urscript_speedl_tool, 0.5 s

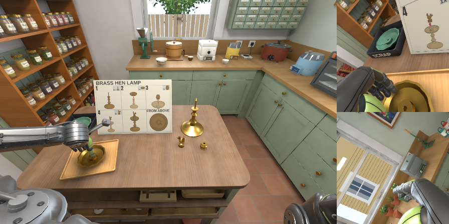R 497 83 94, 74 -10 67, 67 12 -73, 96, tips 15 -12 123, 21 106 124, 4 106 125, -13 107 122, -28 104 102. L -355 514 380, -1 100 0, 72 1 -69, 44, tips 15 -17 124, 21 -77 126, 4 -77 125, -12 -78 122, -28 -79 110. Base. Head 27 38. Camera 1438, 0 61 79, 100 0 0

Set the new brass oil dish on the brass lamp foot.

speedl(in_tool([0.000, 0.000, 0.000, 0.00, 0.00, 0.00]), a=5) # right
rq_move(0) # right
set_thumb([0.000, 0.000, 0.000]) # right
set_index([0.000, 0.000, 0.000]) # right
set_middle([0.000, 0.000, 0.000]) # right
set_ring([0.000, 0.000, 0.000]) # right
set_little([0.000, 0.000, 0.000]) # right
speedl(in_tool([-0.004, -0.001, 0.050, 0.00, 0.00, 0.00]), a=5) # left
rq_move(137) # left
set_thumb([0.000, 0.000, 0.000]) # left
set_index([0.000, 0.000, 0.000]) # left
set_middle([0.000, 0.000, 0.000]) # left
set_ring([0.000, 0.000, 0.000]) # left
set_little([0.000, 0.000, 0.000]) # left
set_base([0.000, 0.000, 0.000])
set_head([0.00, 0.00])
